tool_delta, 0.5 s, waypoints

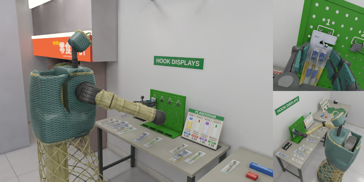R 171 557 2023, 74 7 67, 67 0 -74, 55. Base. Camera 798, 0 21 98, 100 -2 0

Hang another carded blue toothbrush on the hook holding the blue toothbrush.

R493516431500495500500 B500500500
